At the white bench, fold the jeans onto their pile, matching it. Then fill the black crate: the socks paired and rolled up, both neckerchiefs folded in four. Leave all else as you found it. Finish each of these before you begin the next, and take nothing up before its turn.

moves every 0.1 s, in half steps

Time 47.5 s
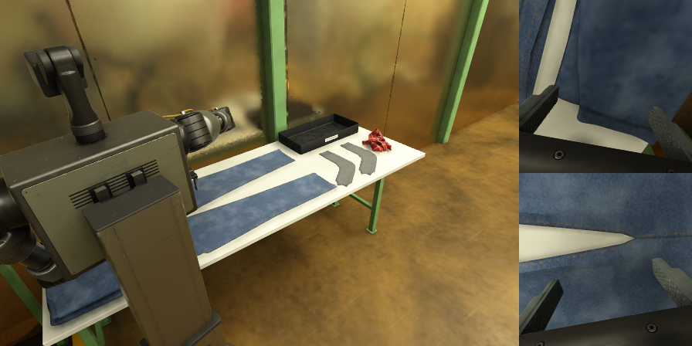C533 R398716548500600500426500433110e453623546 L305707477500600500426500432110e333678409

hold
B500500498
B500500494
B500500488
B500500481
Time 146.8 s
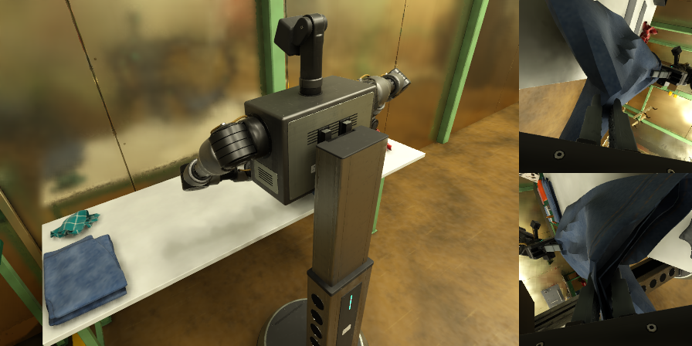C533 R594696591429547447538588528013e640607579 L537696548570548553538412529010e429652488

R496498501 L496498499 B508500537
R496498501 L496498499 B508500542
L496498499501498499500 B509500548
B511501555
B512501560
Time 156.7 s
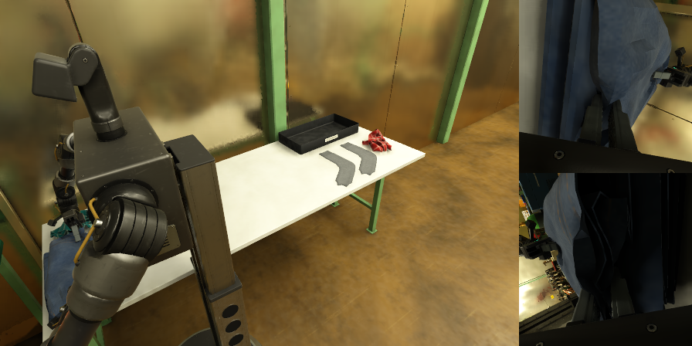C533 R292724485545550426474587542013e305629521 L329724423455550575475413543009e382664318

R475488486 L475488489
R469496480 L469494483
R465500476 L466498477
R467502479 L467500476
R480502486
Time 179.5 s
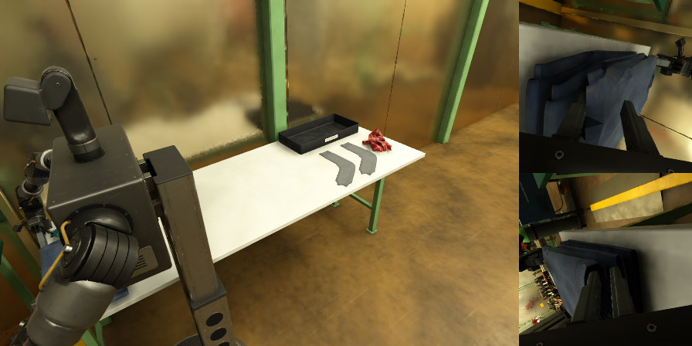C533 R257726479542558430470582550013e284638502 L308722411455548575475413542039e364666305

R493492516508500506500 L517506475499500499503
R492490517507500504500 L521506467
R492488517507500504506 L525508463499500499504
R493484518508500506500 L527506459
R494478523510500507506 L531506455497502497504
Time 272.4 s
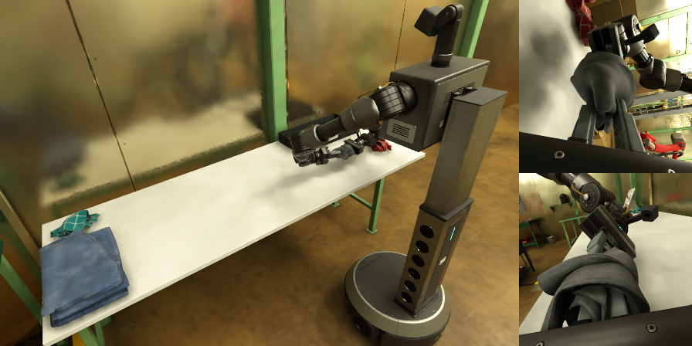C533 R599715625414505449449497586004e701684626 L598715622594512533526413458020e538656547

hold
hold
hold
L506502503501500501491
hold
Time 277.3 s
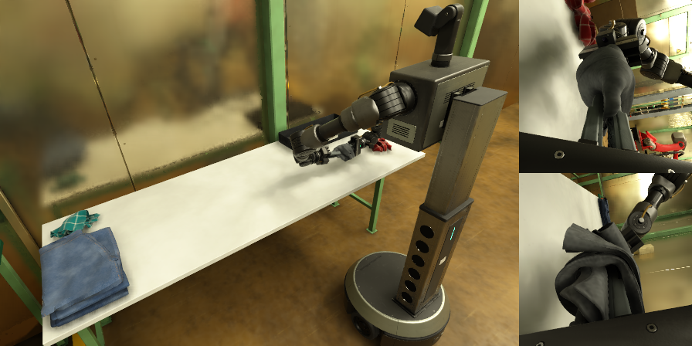C533 R603715628414505448497400495008e711680634 L598715623594512533526413457007e538656548

R516498510
hold
R506500503
hold
L499500499
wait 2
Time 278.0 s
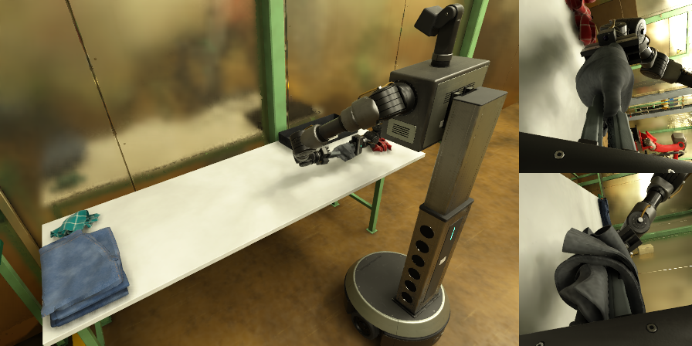C533 R605715629414505448498400495008e713680635 L598715623593512533526413458007e538656548

hold
hold
R500500500500500500507
hold
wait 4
R504500501
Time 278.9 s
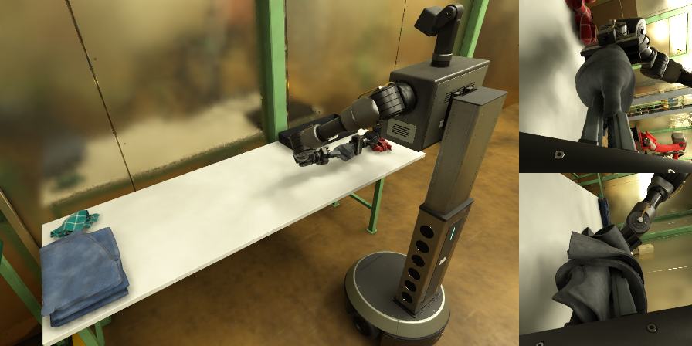C533 R605715629414505448498400495015e712680635 L598715623594512533526413458007e538656548

R508498506
R514498508
R520498511
R518500510
hold
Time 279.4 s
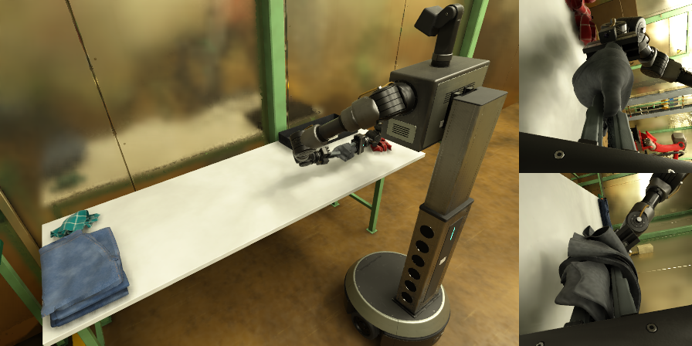C533 R608715631414505448498400495015e715679636 L598715623593512533526413458007e538656548

hold
R500498500
hold
hold
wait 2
R500504500500500500513
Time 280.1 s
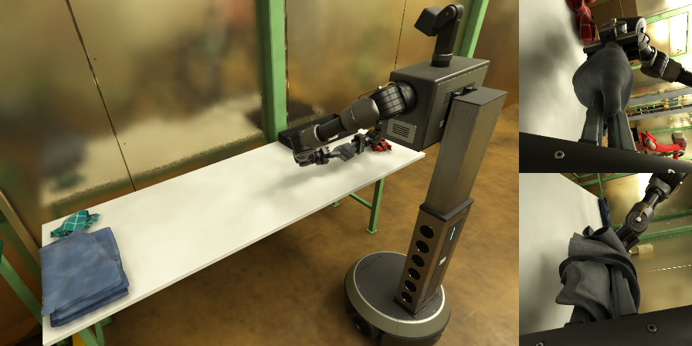C533 R609714631414505448498400495015e715679636 L598715623594512533526413458007e538656548

R500506500
hold
hold
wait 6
R510500504
R518500510
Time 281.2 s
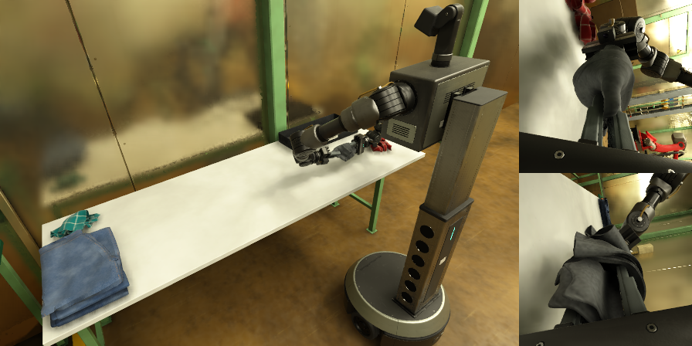C533 R609715631415505448498400495028e715679636 L598715623594512533526413458007e538656548

R524498516
R523498514
R514498508
hold
hold
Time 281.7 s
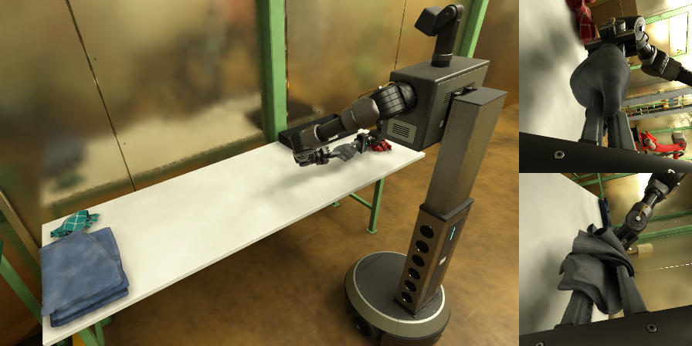C533 R613715634414505448498400495028e718678638 L598715623593512533526413458007e538656548

hold
hold
hold
R504502501500500500486
R507504504500500500479
R508504506
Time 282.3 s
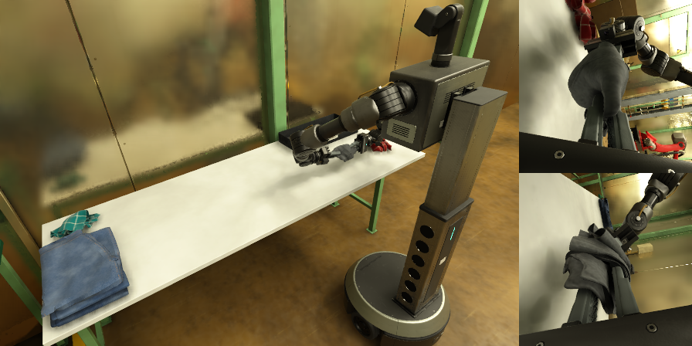C533 R614715634414505448497400495011e719678638 L598715623594512533526413458007e538656548

R507504504
R506502503
hold
hold
R499500499500500500495
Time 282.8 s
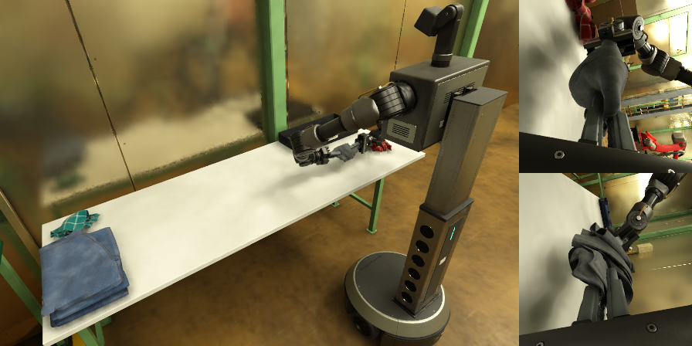C533 R615716635414505448497400495005e719677638 L598715623594512533526413458007e538656548

hold
hold
hold
hold
R493500496
R484500490
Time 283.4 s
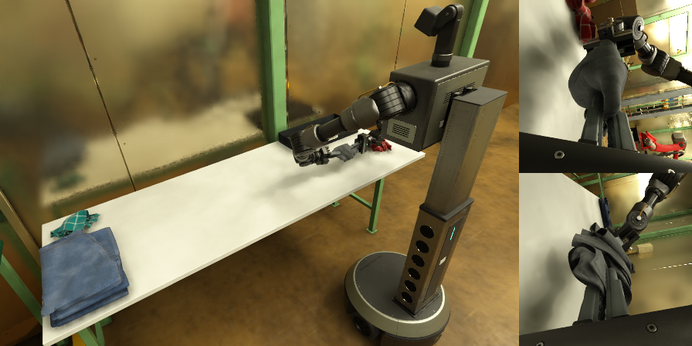C533 R614716634414505448498400495004e719678638 L598715623594512533526413458007e538656548

R480500486
R480502486
R479502487
R479502487
R480500489
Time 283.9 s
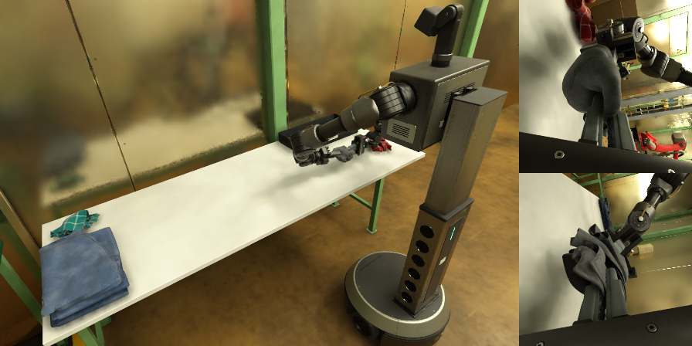C533 R609716631415505448498400495004e715679636 L598715623593512533526413458007e538656548

R484500490
R490500493
hold
hold
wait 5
R508498506
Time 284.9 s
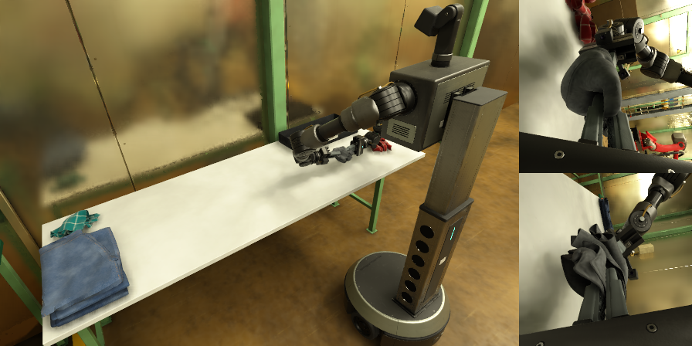C533 R607716630414505448497400495004e713679636 L598715623593512533526413458007e538656547

R520498511
R527498516
R528498517
R528498517
R524498516500500500514
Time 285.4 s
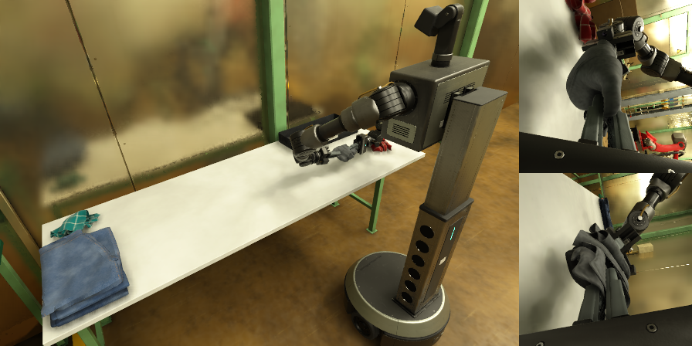C533 R613716634414505449497400495004e718678637 L598715623594512533526413458007e538656548

R514498508
R506500503
hold
R501500499
R504500496
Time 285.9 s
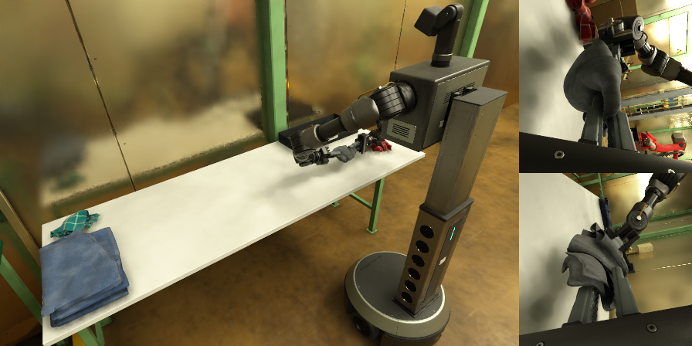C533 R615716635414505449497400495018e719678638 L598715623594512533526413458007e538656548

R510502493
R511504489500500500503
R510504487
R508502486
R507502487
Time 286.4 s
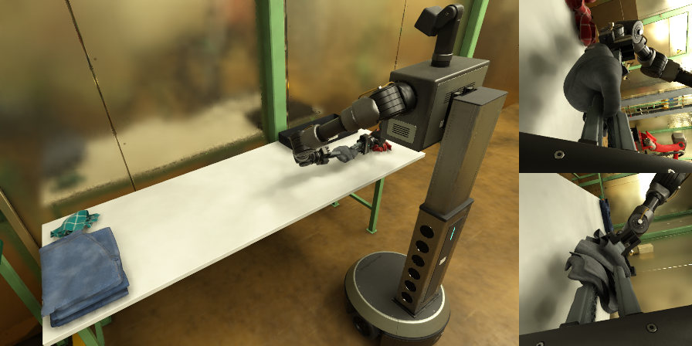C533 R617716632414505449497400495021e722679636 L598715623594512533526413458007e538656548

R506502492
hold
hold
hold
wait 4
R494500494
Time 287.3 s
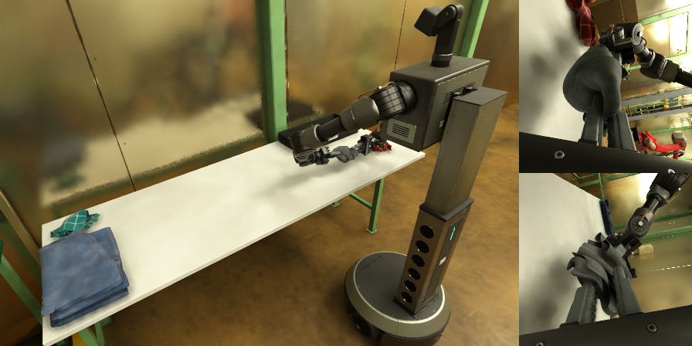C533 R618717631414505449497400495021e723679635 L598715623594512533526413458007e538656548

R489500489
R484500484
R486500486
R486502486
R487502487
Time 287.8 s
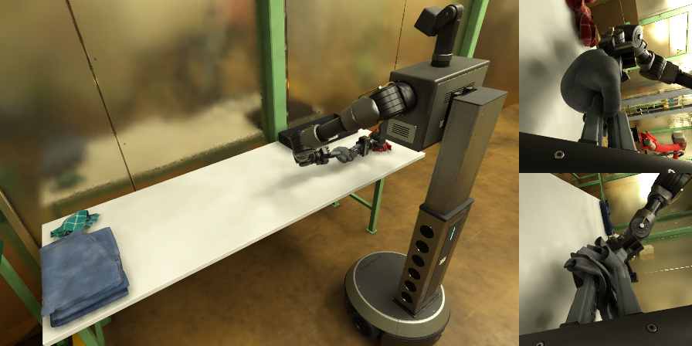C533 R614717628414505448498400495021e721681633 L598715623594512533526413458007e538656548

R492502492
hold
hold
R500500500500500500489
hold
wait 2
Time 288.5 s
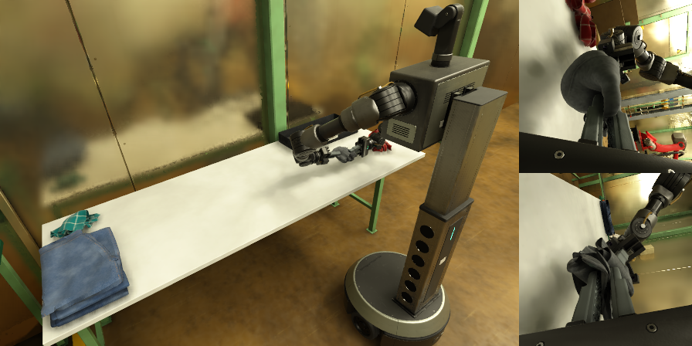C533 R613717627414505448497400495010e720681633 L598715623594512533526413458007e538656548

R501498499500500500490
hold
hold
R500500500
hold
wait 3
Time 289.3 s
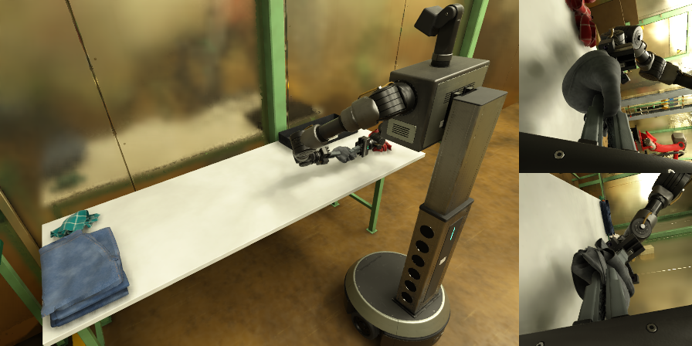C533 R613717627414505448497400495004e720681633 L598715623594512533526413458007e538656548

R503504508490500493500 L500500500508500506500
R504508516479502487500 L501500499518500510500
R506510520473502484500 L500500500523500514500
R504508518473502484500 L501502499523500514500
R501506516475502483500 L499502499523500514500
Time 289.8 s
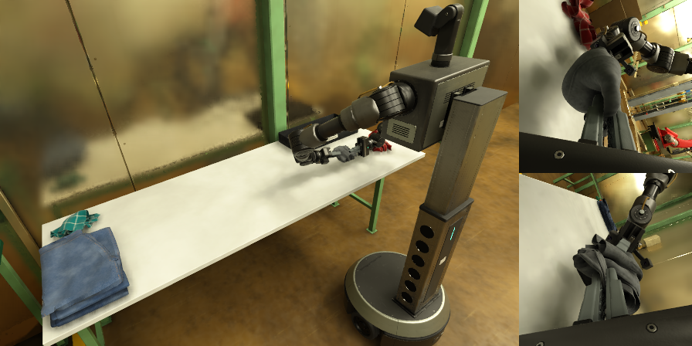C533 R615719631414505449487402513004e718680634 L599715623592516536534424445007e536654547

R499506513473502482500 L500502497523500514500
R497504508472500483500 L500500500523500514500
R496502510472500483500 L501500499523500514500
R493500510473502484500 L500500500523500514500
R493500510475502483500 L499502499523500514500
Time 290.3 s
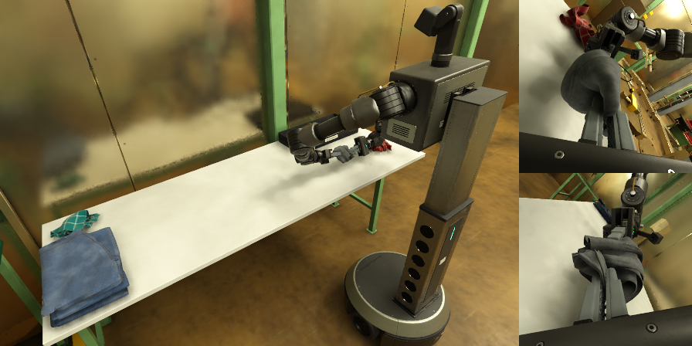C533 R613720633414505449473411536004e714680635 L599715622590520539543441431007e534652546

R496500507473502482500 L500502500523500514500
R496498507473502482500 L501502499523500514500
R496498507473502484500 L501502499523500514500
R496496507473502484500 L499500499523500514500
R497496506472502483500 L500500500523500514500
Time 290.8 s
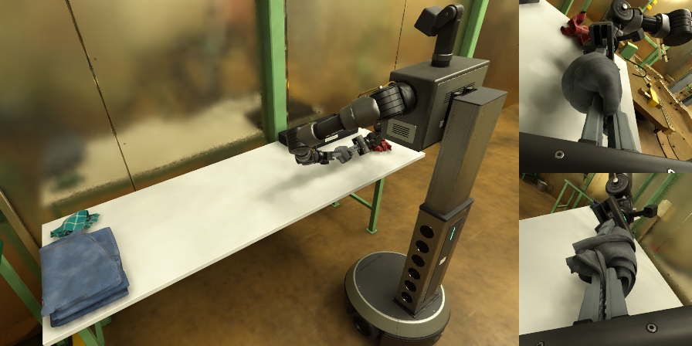C533 R612719635414505449462427556004e710679636 L598716622587523543549462422007e533651544

R497496506472502483500 L500500500523500514500
R497496503473502484500 L500502500523500514500
R497496500473502484500 L500500500523500514500e497494503
R497494497473500484500 L500502500523500514500
R497494497473500484500 L500500500523500514500
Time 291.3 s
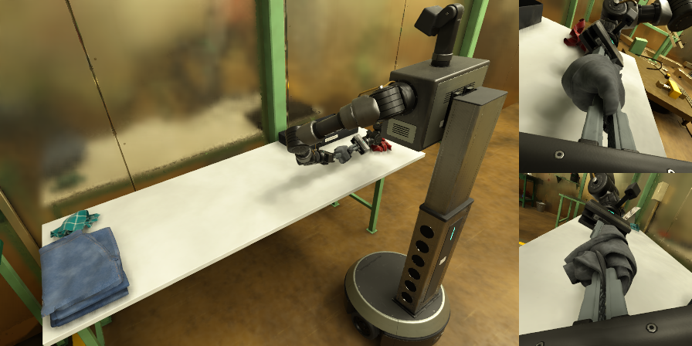C533 R612718636414505449454446571004e708679635 L599716623585524548552482417007e532649544

R497494497473502482500 L499502499523500514500
R497494494473502482500 L499500499524500513500
R497494494473502484500 L500502500523500514500
R497494494473502484500 L500502500523500514500
R499496493472502483500 L499502501523500514500
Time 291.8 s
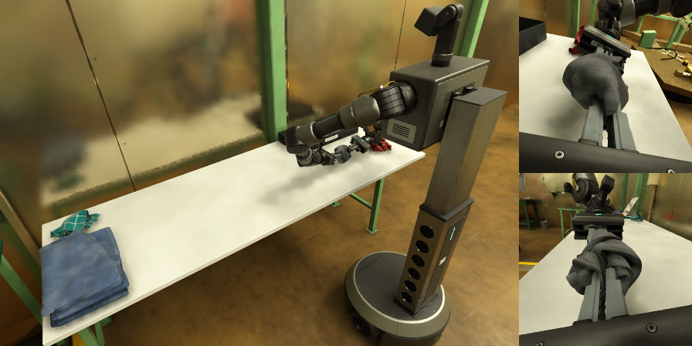C533 R611717634414505449449474582004e708681633 L598717623581524553553507415007e531649543

R499496493472502483500 L500502500523500514500
R499496490473502484500e506506492 L500500500523500514500
R499498490476502484500e504508493 L500500500521500513500
R500500494484500490500e503504494 L500500500514500508500
R500500497493500496500
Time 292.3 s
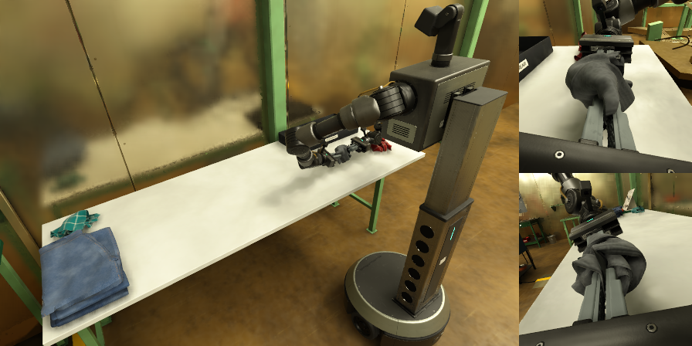C533 R611716632414505449448496585004e708683631 L598717623579523557551525418007e531650542

hold
hold
hold
R500500500500500500512
hold
hold
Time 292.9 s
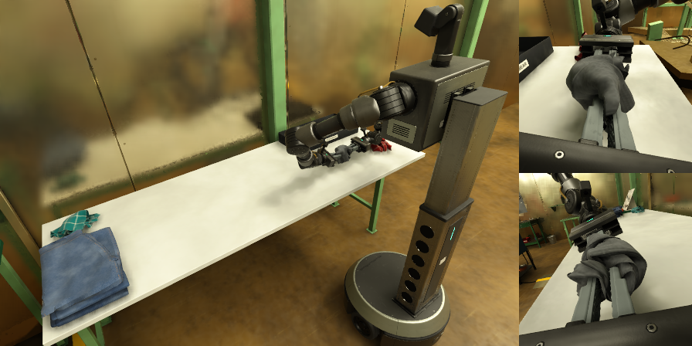C533 R610716633414505449448496586016e708683631 L598717623579523557551526418007e531650542

hold
R500498500500500500510
hold
hold
hold
R504500501506500503500
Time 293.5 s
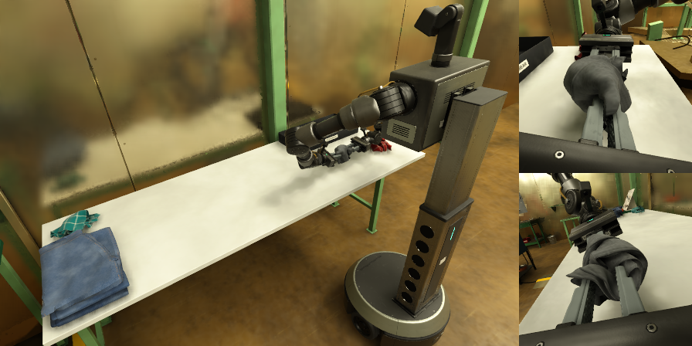C533 R610716633414505448448496585026e708683631 L598717623579523557551526418007e531650542

R507500504517500511500
R514500508525498517500
R520498511530498518500
R527498516528498517500
R534498520528498517500
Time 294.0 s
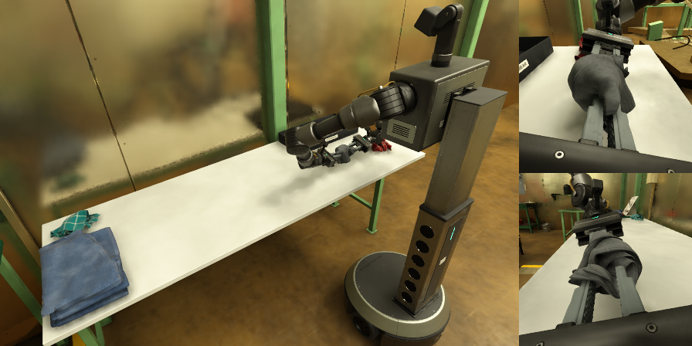C533 R614716635414505449449475582026e712682633 L598717623579523557551526418007e531650542

R538498524530498518500
R544498527530498518500
R535496521523498514500
hold
R504498501503500503500
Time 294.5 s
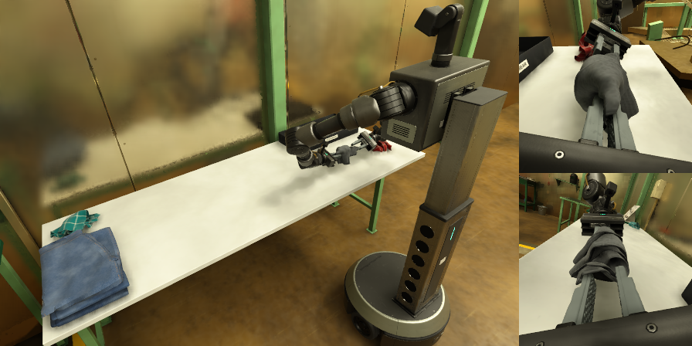C533 R623715640414505448453450573026e718679636 L598717623579523557551526418007e531650542

hold
hold
hold
hold
R500500500
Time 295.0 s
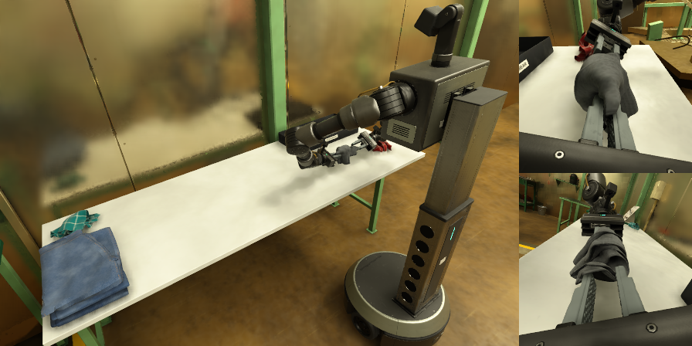C533 R623715640414505449453450573026e718679636 L598717623579523557551526418007e531650542

hold
hold
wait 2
R500510500500500500510
R501518501500500500524
R506522503
